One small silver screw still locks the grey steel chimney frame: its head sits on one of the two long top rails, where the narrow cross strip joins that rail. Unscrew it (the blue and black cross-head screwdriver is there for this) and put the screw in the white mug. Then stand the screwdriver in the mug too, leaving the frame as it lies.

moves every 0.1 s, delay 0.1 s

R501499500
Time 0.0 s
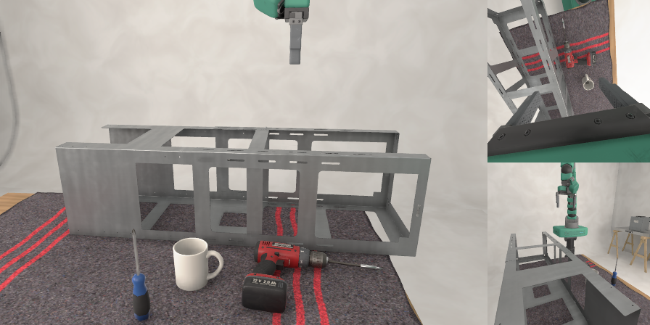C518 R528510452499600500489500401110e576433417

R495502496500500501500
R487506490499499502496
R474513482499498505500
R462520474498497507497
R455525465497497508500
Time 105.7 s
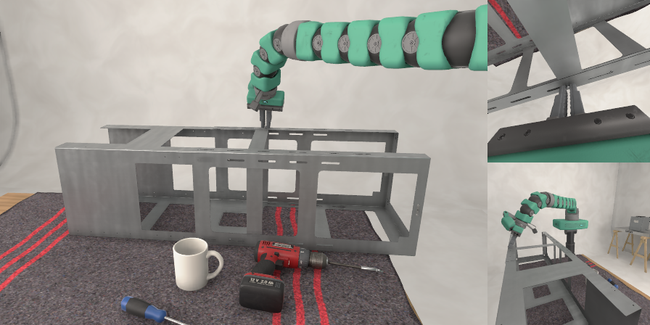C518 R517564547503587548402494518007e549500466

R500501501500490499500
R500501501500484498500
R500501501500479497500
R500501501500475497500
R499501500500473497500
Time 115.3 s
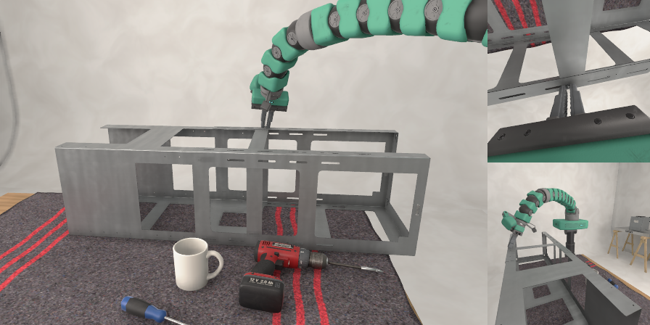C518 R517564547488587548401491492007e558488470

R500499499501473497500
R500499500501473498500
R499499500501472498500
R499499500502472498500
R499499500502473498500
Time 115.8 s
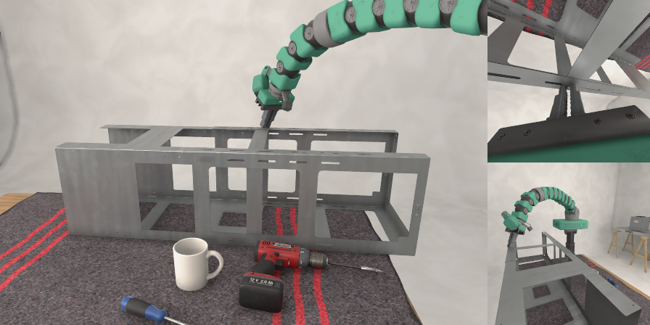C518 R516564547470587539417496445008e569485476

R499499500502473499500
R499499500502473499500
R499499499503473499500e523525516
R499498499503473500500e521528517
R499498499502476500500e512527515
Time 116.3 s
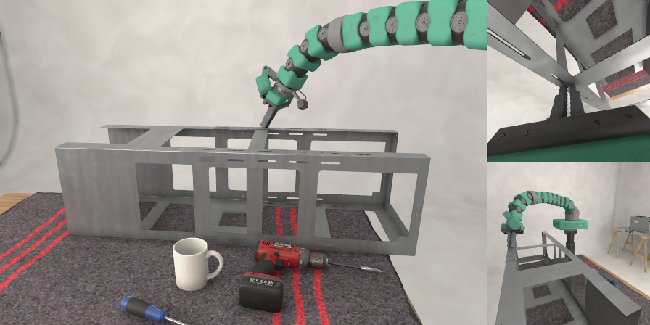C518 R516564546456587524453501412007e580492483

R499498500502480500500e505523512
R499498500502485500500e500518507
R499498500502490500500
R499497500501494500500
R500495500
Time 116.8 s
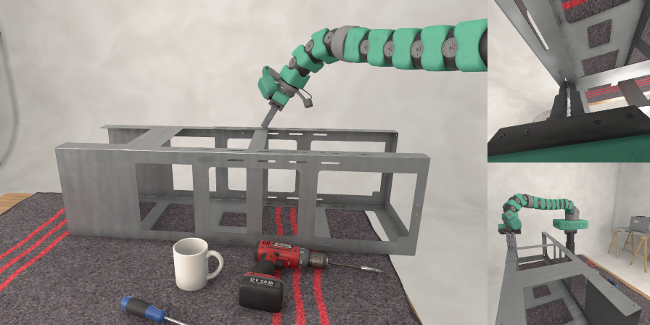C518 R516564546451586513480504402007e583503488

R500494500
R500493500e500491500
Re500490500
R500493500
hold
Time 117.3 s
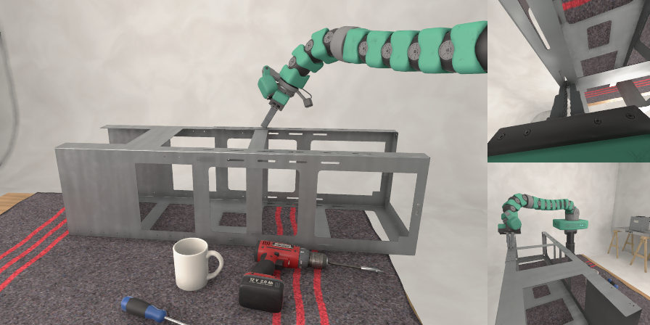C518 R516564546452587512481503402007e583504489

hold
R500496500
R500499500501500501510
hold
hold
hold
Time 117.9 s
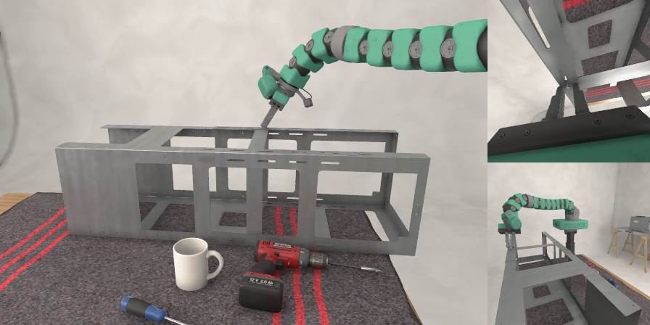C518 R516564546451586513481504402017e583503488

R501499500499501500500
R503496499499505500500
R504493498499510500500
R505491499499518501503e502469489
R503495501498526501500e496473485
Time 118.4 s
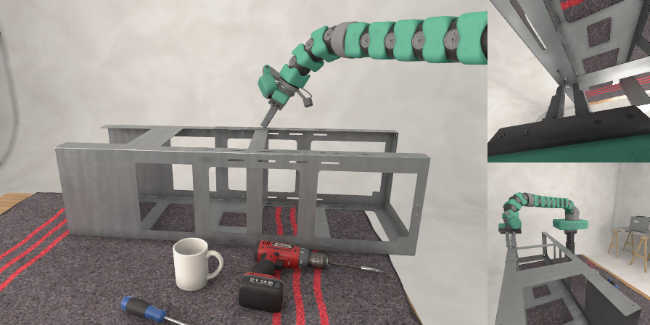C518 R516563546452586515474503403017e583497487

R503497500497530501500e484471482
R502497499497532501500
R501497499498533501500
R501497499498533501500
R500497499498533501500
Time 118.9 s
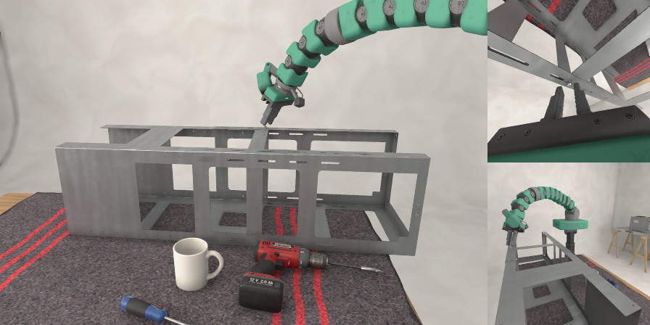C518 R517562546463586534428497431020e575483478

R501498500498534501500
R501498500499533501500
R500498500500533502500
R501498500500533502500
R501498499499532501500
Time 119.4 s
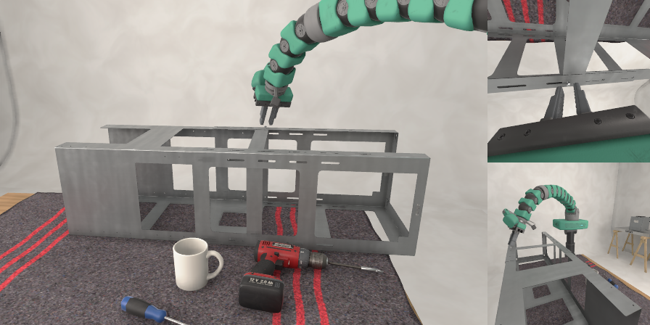C518 R517561546484587547402490484020e562482470

R501498501500528501500e481522496
R501500500500522501500
R502499500500512501500
R501500500500504500500
R501499500
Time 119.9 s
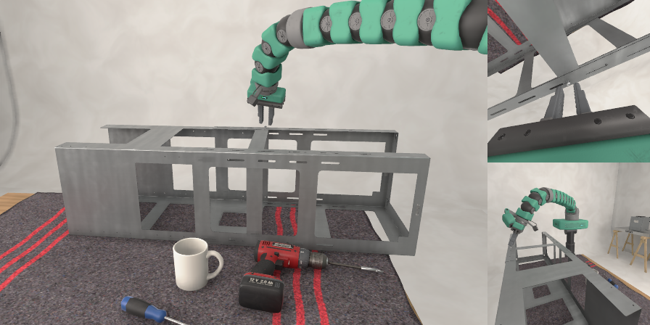C518 R517561545502588548405487527020e553491468

hold
hold
hold
R501502502500500500496
R500505504500500500495
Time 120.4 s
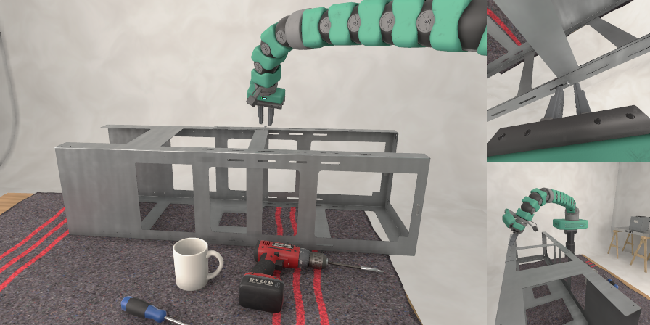C518 R517561546503587548405487528020e553491468

R500506504
R501504503
hold
hold
hold
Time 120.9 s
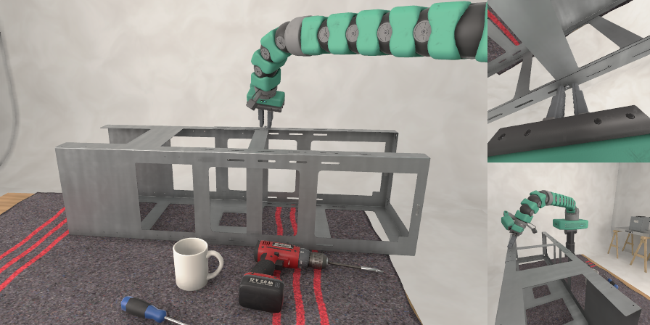C518 R517564547503587548405487528015e553496469

R501500500500500500495
hold
R501500500500500500495
R500499500500500500497
hold
R500499500500500500497
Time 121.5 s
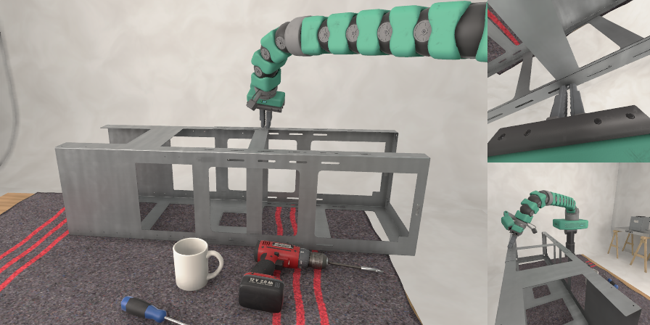C518 R518564547503587549405488528007e553496469

hold
hold
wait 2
R500499500500495500500
R500499500500489499500
R499499500500484499500
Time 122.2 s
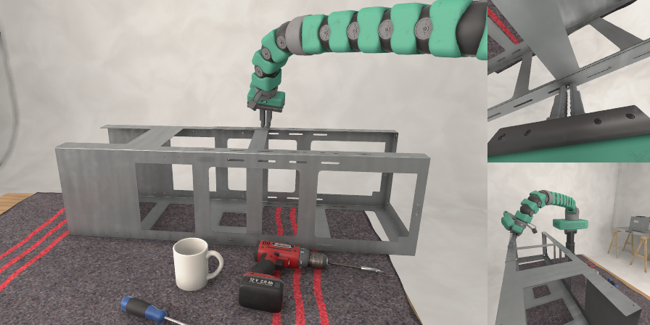C518 R517564547501587549403488523007e553495469

R499499500500479498500
R499499501501476498500
R499499500501474498500
R499498500501473498500
R498498500501473498500
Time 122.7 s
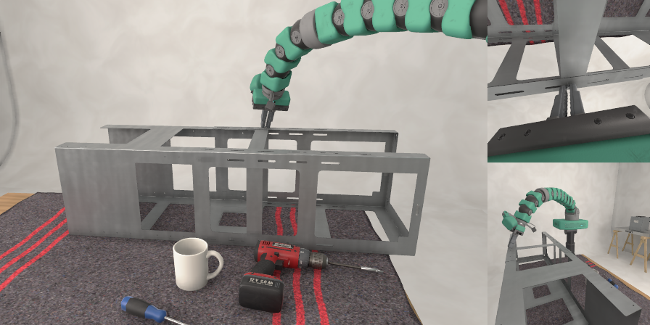C518 R517564547484587547402492482007e561487471

R498498500501473498500
R498498500501473498500
R498498499502473499504
R498498499502473499500
R498498499502472499500e525517516
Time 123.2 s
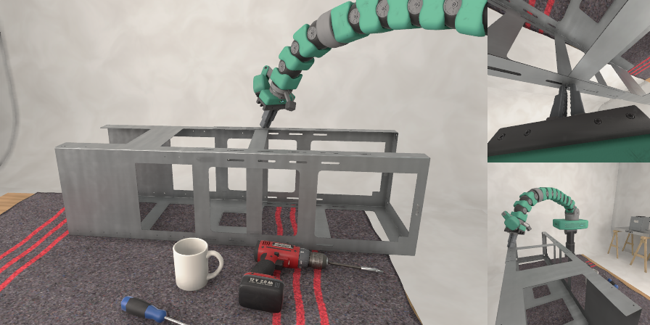C518 R516564547466587537423497437008e571485477

R498498499502473499500
R498498499503473500500
R498498499503473500500e517530514
R498498499502476500500e510530514
R498498499502481500500e503525509
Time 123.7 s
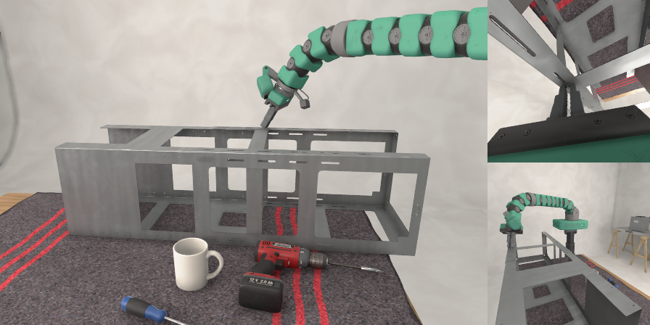C518 R516564546454586520462502407007e583497485

R498498499502486500500e498518506
R499498499501490501500
R499497499e498505502
R499495500500498500500
R499494500
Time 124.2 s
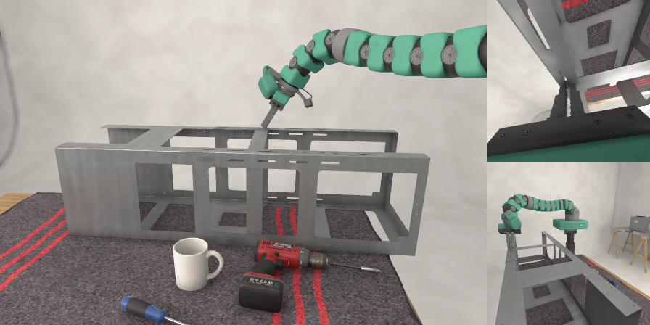C518 R516564546451586512481503402007e584506489

R499493500
hold
Re499479498
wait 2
R499496500
R499498500501501501510
R499499500
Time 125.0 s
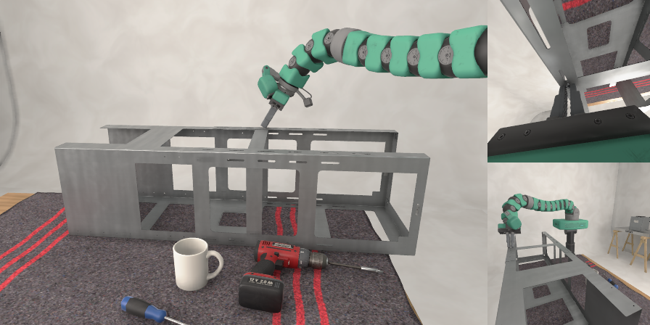C518 R516564546451587512482503402007e583506489

Re497485499
hold
R502497499
R504496500499504500500
R504492499499510500500
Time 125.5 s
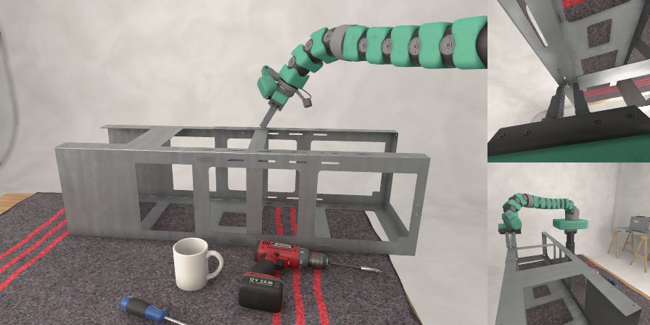C518 R515564546451586513481504402017e582501488

R503492498498519500500e497468488
R503495498497528501500e492469483
R503497500497532501500e483471480
R501497499498532501500
R501496500498532501500
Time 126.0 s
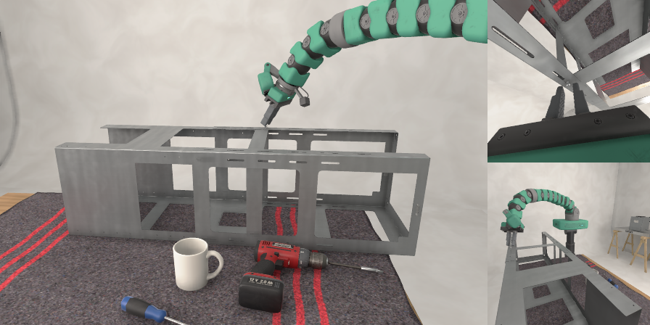C518 R517562546457586527445499416017e579487482

R502498499498532501500
R501498500498533501500
R500498499499533501500
R501497500499534501500
R501497500499534502500
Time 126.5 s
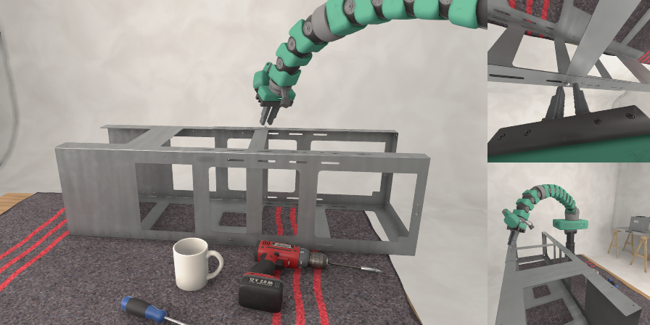C518 R517562546475587543408493462017e566481472

R501498501500533502500
R501499500500532501500
R500498500500527501500
R502500500500521501500e485521498
R502498500500512500500
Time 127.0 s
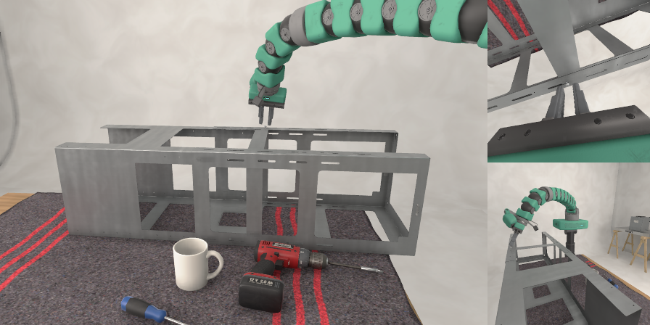C518 R517561545498587549402488518017e553488467

hold
hold
hold
hold
hold
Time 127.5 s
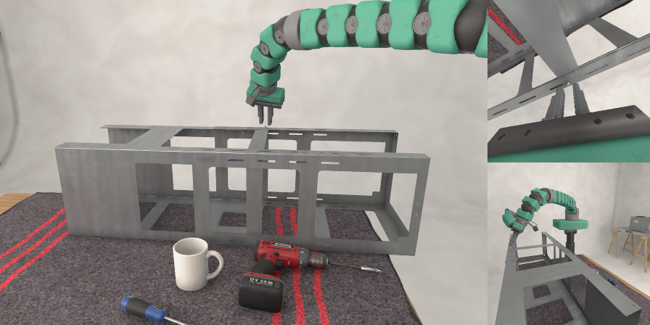C518 R517561545503587548405488528017e551492467

R501490495500500501503
R500481490500499500515
R498476482501493498500
R495478477502487497500e500459478
R494479470502483497517e502459474
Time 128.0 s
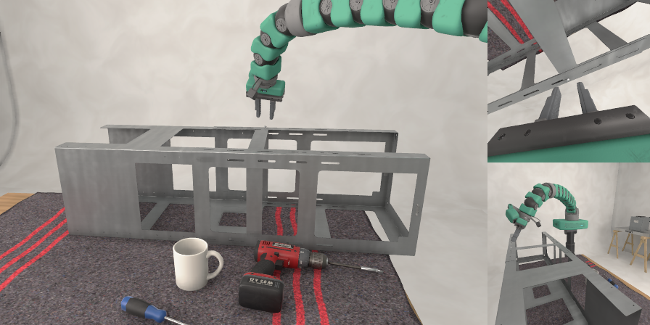C518 R517554540501587550403489521032e552482463

R489481462502477496500e506460473
R485485455503473495507e508463471
R477490446502474496500
R471494441501476497500
R470498440500478498500
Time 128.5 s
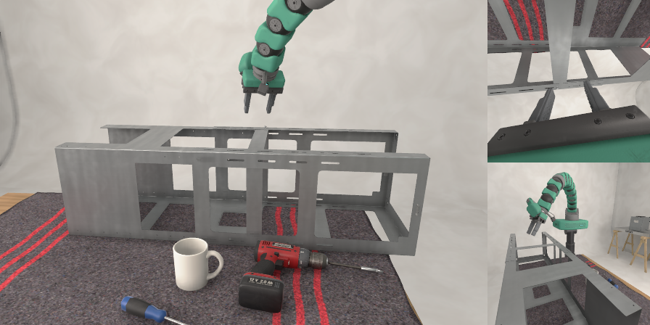C518 R508547516485584551403496478056e555461448

R471501441500481499500
R469501441500481500500
R468500440499481499500
R469502439499481499500
R468502440499481499500
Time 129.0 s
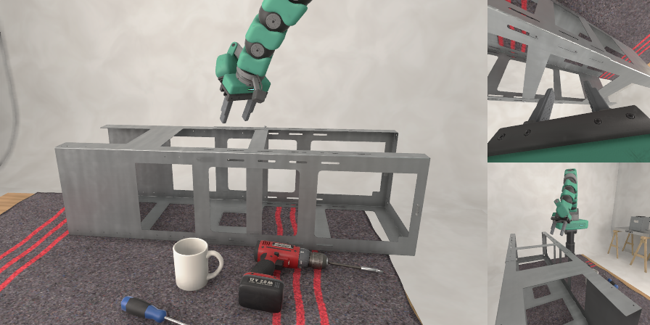C518 R491548483469584544417499444056e550454430

R469503440499482499500
R469507441499482500500
R470513443500484500500
R474519448500486499500
R474526451499488499500
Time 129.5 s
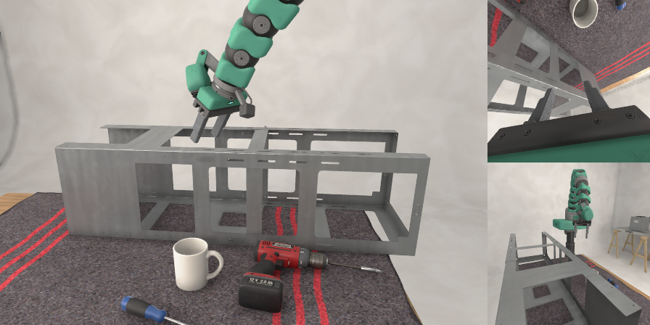C518 R476553452458585533439500421056e543454414

R477533456499490499500
R480539461499492499500
R483543465499494499500
R485544470499496500500
R486547471499497499500
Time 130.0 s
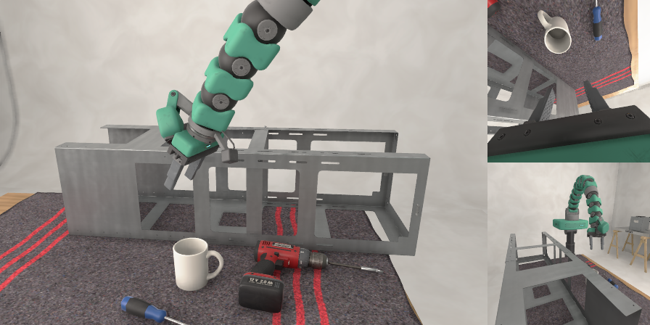C518 R465572430456586525452501412056e531468402

R486548471499497499500
R486548470499497499500
R485546471499497500500
R486547471499497500500
R486546472498497500500
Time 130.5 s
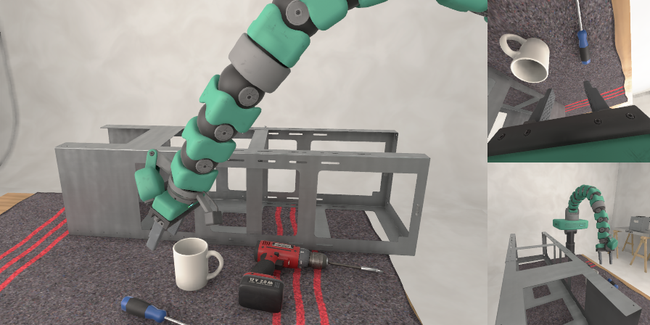C518 R457599414457588522457501410056e521490392

R488540475498497500500
R491530481
R495518488500499500500
R498507495
R500502498e497502497
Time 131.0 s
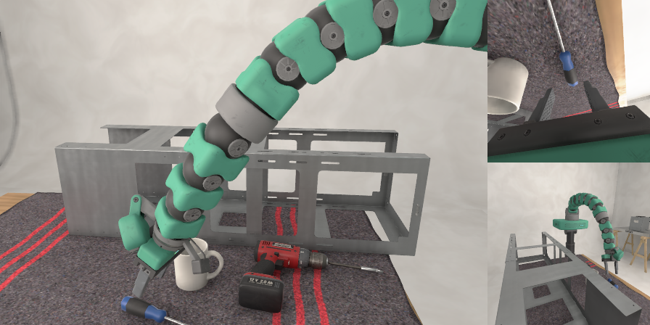C518 R452615404458588519460501408056e517509388

hold
hold
hold
hold
R497506502500499500497
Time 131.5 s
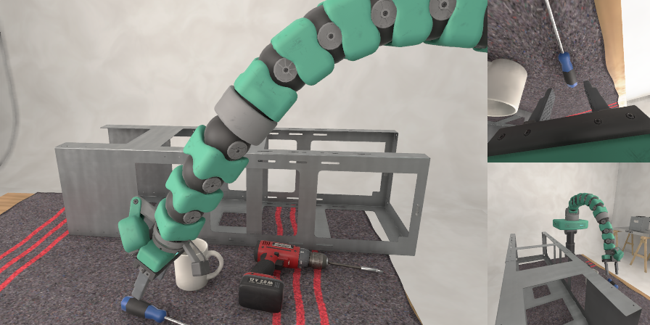C518 R452615403457588519460500408056e516509387

R492514504500499500495
R488521505
R484522505
R487521505
R489517504500499501496
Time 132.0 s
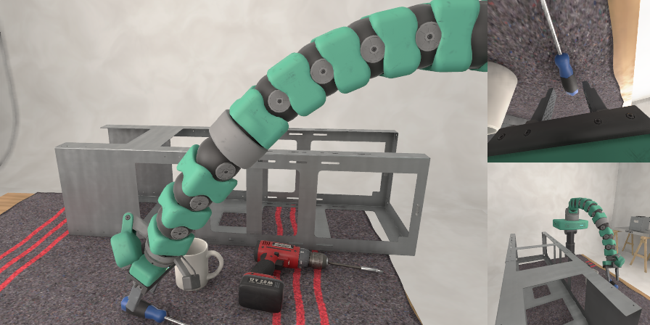C518 R446626405458589518461501408051e515521390

R492511504
R494509503
R495506501
R496506501
R499504501
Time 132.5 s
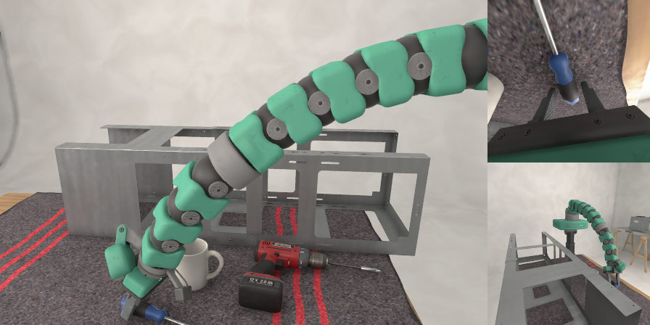C518 R443632407457588518462500408047e515532392

hold
R500498500500500501497
hold
R501498500
hold
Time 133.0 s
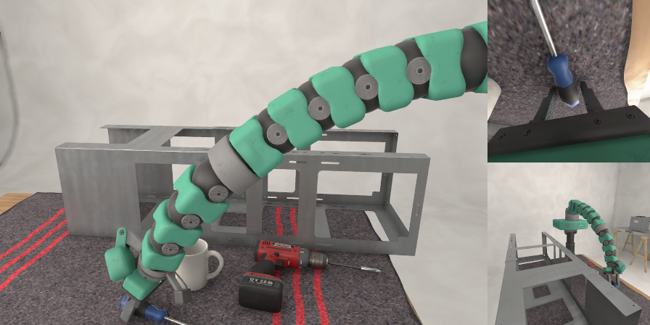C518 R442633407456588518462500408044e515534392

hold
hold
R501499500500500500495
hold
R501498500500500500495
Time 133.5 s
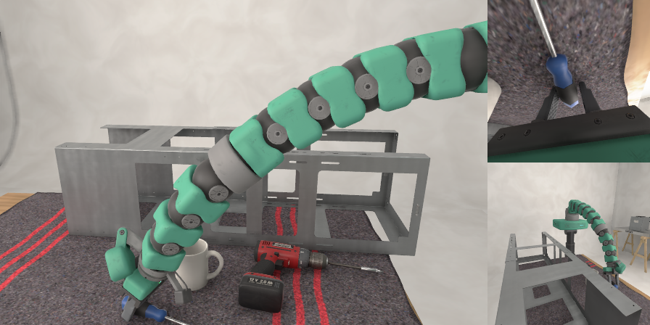C518 R442633407456588518462500408039e515534392

hold
R500498500500500500495
R500499500
R501499500500500500495
hold
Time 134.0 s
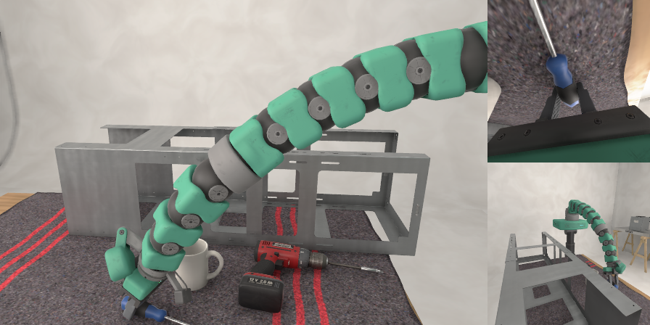C518 R442633407457588518462500408030e515534392

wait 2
R500488500500500500490
R500476501
R498462502500499501500
R495452506501498504500
R491441511502497508500
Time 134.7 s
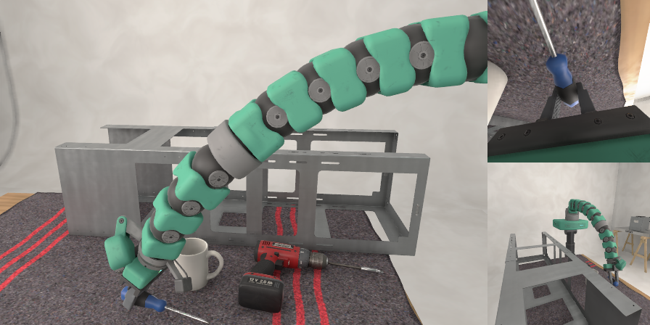C518 R442624408456588518462500407030e515525393

R488434516503495511500
R487432518503494512500
R487431519503495513500
R491437516503496512500
R496447511503497510500
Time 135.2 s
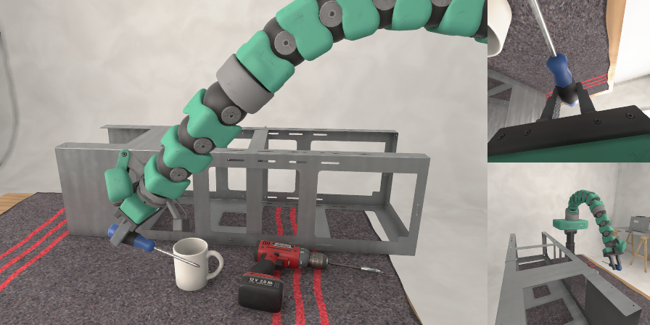C518 R436591416438576517471498404029e519498396

R498449510503498509500
R502449508502498510500
R505448508502499509500
R505450506502499509500
R507444506503500509500e525475487
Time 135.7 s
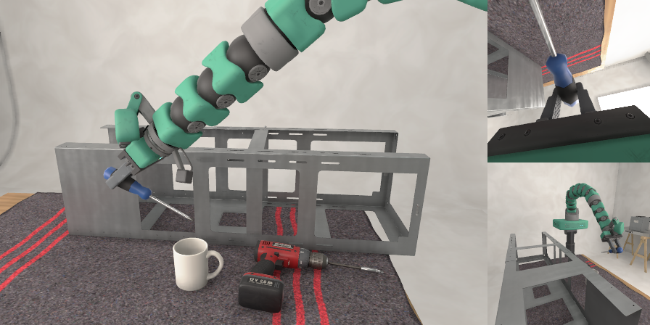C518 R436564421425564518474498403029e529483397

R512441507504501510500e524475480
R514440509504501511500e522473476
R515440515505503511500e517471475
R516448530506505510500e511475489
R514463547506507510500e505485511
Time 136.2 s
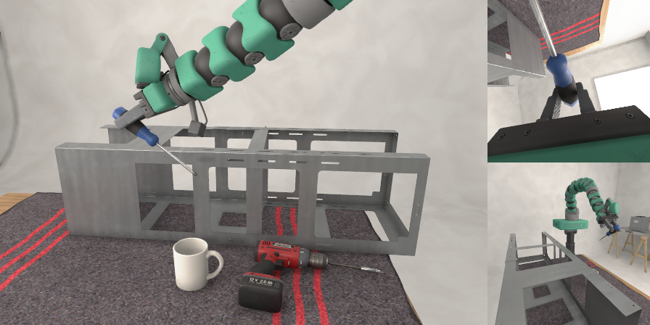C518 R442534426415547524473500404029e541468387

R511479563506508509500
R511490569506508507500
R513494569507508506500
R516497569506508506500
R518497567506509505500
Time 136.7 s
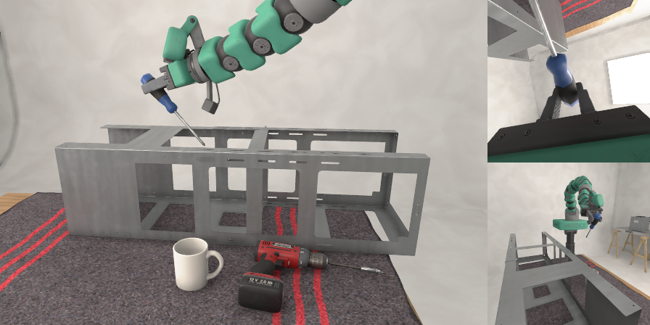C518 R448523458414532540460506409029e544468401

R522498568506509505500
R525498566507508505500
R528499565507509504500
R530499562507509504500
R531497558507508504500
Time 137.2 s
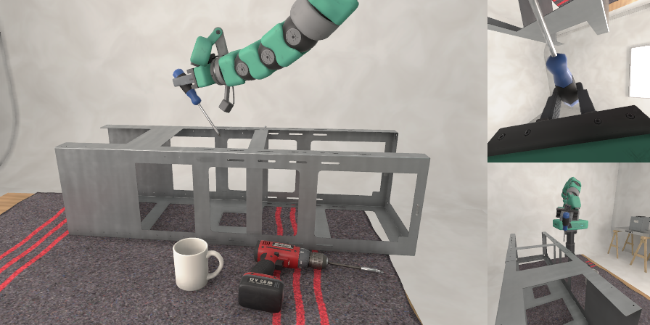C518 R459522494419519556445512417029e548473425

R534499557506508504500
R533499553506508503500
R527499543505507502500
R520497531504505502500
R511497516
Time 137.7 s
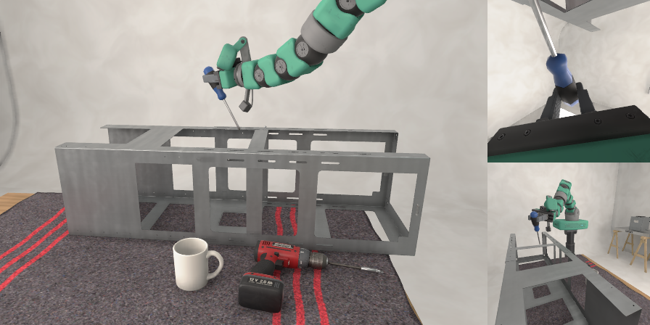C518 R475522524427508568433517427029e555479444

hold
R501499500
hold
hold
hold
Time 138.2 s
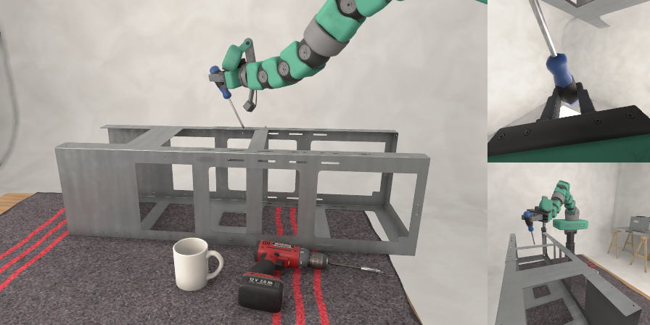C518 R478522528429506570432518429029e556480447

R502508499500500500505
R503518497
R503523496
R505521495
R508516493
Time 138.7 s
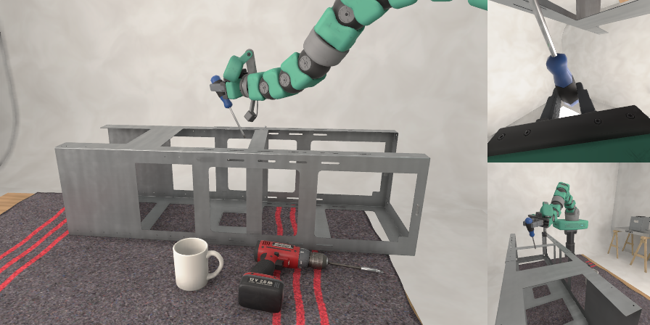C518 R479530527429506570432517429029e556485448

R510510491
R512504488
R513499486
R515498485e500495484
R516499486e500496483
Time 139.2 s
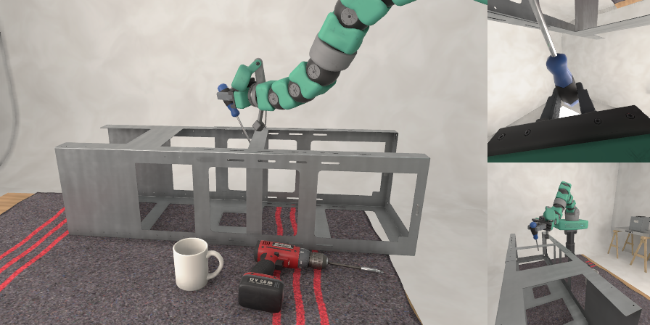C518 R485534521428505570432518429029e556486444

R516500485499500499500e500495482
R516501485498500497500
R511499491496500494500
R505499496493500490500
R503500498492500488500
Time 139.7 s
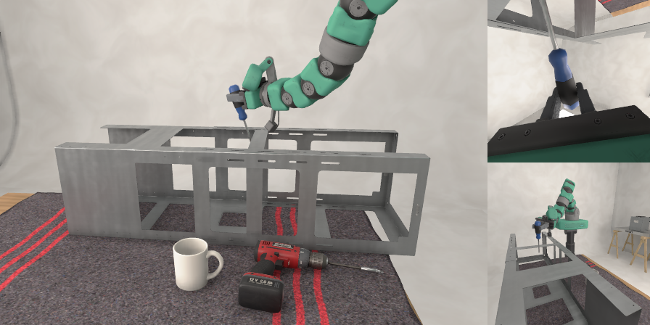C518 R492535514429512569433518428029e556482435

R503499498493500488500
R502499499495499487500
R501500500496498486500
R501501500496497486500
R501501500497497487500
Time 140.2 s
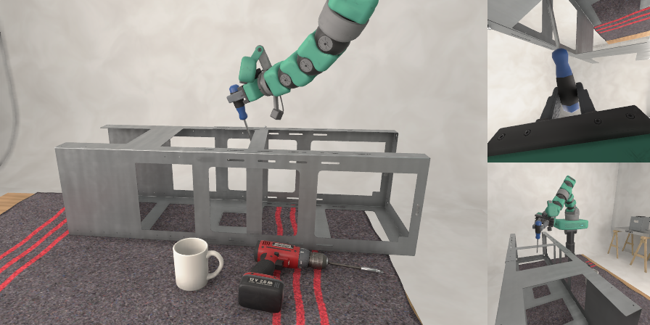C518 R492536514433535565439525424029e558472434

R502500500497497487500
R502500499497496487500
R502499499497496487500
R502499499497496487500
R503499498497497489500
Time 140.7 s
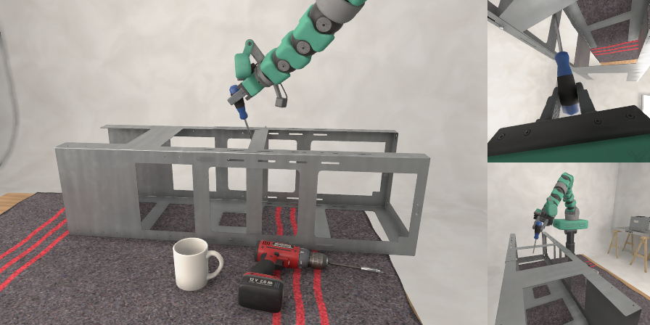C518 R492537514439553559452534419029e559463438

R503499498498498491500
R502499498498498492500
R501498499498498493500
R502498498498498494500
R502498497499498494500
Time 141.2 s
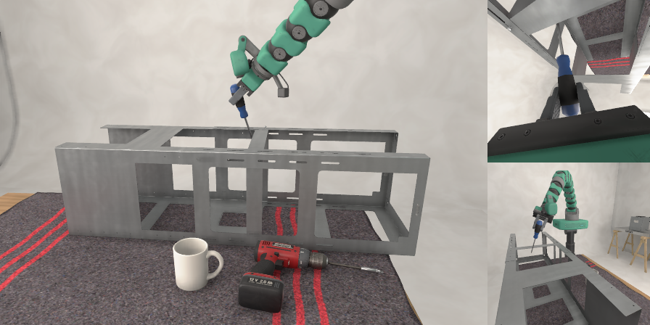C518 R493537513445564553461537416029e562457445

R502498498499498495500
R502498499499498495500
R504499498498498493500
R506500496496497489500
R506499495495497488500
